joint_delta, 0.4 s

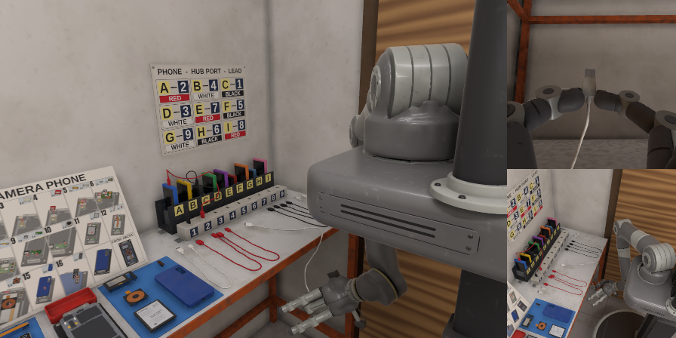R joints 56 104 -3 109 -17 -92 -85, 361 -167 594, 79 0 -61, 4 100 5, 9, tips 0 -20 157, 30 126 156, 0 13 159, -30 124 158. Torso joints 861. Base. Camera -108 535 1267, 68 -68 -27, -72 -70 -4

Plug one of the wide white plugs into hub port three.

R500500500500500500500491t500502499i500500500m500496498r500501499 B500500500
